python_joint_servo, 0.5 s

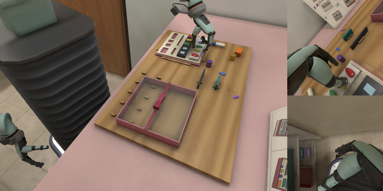R joints -28 13 -19 65 -143 1 -79, 135 -235 552, 67 57 -47, -5 -60 -80, 81, tips 13 -10 103, 18 89 104, 3 90 105. L joints 1 69 -18 109 59 -50 51, 412 394 869, 1 -11 -99, -100 -3 -1, 23, tips 13 -12 104, 13 -58 105, 6 -36 62. Torso joints 313. Base. Camera 661 -176 1255, -47 48 -74, 74 68 -2
right.servo_j([-0.484, 0.221, -0.332, 1.130, -2.496, 0.021, -1.375])
right.gripper.move(0.081)
right.move_thumb(0.013, -0.010, 0.103)
right.move_index(0.018, 0.089, 0.104)
right.move_middle(0.003, 0.090, 0.105)
left.servo_j([0.014, 1.201, -0.320, 1.907, 1.032, -0.881, 0.884])
left.gripper.move(0.023)
left.move_thumb(0.013, -0.012, 0.104)
left.move_index(0.013, -0.058, 0.105)
left.move_middle(0.006, -0.036, 0.062)
torso.move(0.313)
base.move(0.000, 0.000, 0.000)

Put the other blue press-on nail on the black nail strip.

left.servo_j([0.153, 0.913, -0.299, 1.916, 0.782, -1.531, 1.624])
left.gripper.move(0.009)
left.move_thumb(0.013, -0.022, 0.105)
left.move_index(0.013, -0.049, 0.106)
